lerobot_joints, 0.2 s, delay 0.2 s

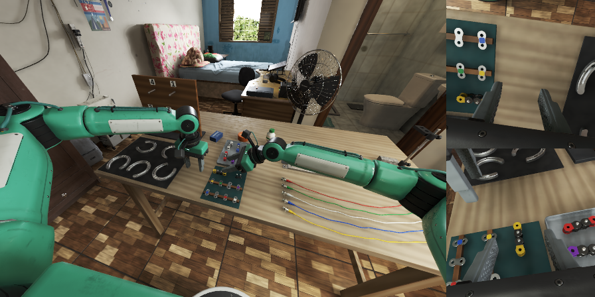R joints 81 29 -90 101 96 -36 161, 584 86 69, 10 79 -60, 99 -12 1, 64. L joints 103 48 -103 113 97 -84 55, 529 212 85, -1 0 -100, 16 99 0, 50. Torso joints 494. Camera 140 18 517, 76 15 -63, 20 -98 0
{"right_j1.pos": 80.9, "right_j2.pos": 28.7, "right_j3.pos": -90.0, "right_j4.pos": 100.6, "right_j5.pos": 95.7, "right_j6.pos": -35.5, "right_j7.pos": 161.0, "right_grip.pos": 58, "left_j1.pos": 103.2, "left_j2.pos": 47.8, "left_j3.pos": -103.2, "left_j4.pos": 113.2, "left_j5.pos": 96.9, "left_j6.pos": -83.6, "left_j7.pos": 55.0, "left_grip.pos": 45, "t1.pos": 494.4}

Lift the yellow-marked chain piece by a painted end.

{"right_j1.pos": 80.5, "right_j2.pos": 28.4, "right_j3.pos": -90.3, "right_j4.pos": 100.6, "right_j5.pos": 94.9, "right_j6.pos": -35.1, "right_j7.pos": 161.4, "right_grip.pos": 23, "left_j1.pos": 103.2, "left_j2.pos": 47.8, "left_j3.pos": -103.2, "left_j4.pos": 113.1, "left_j5.pos": 96.9, "left_j6.pos": -83.7, "left_j7.pos": 55.0, "left_grip.pos": 45, "t1.pos": 494.4}
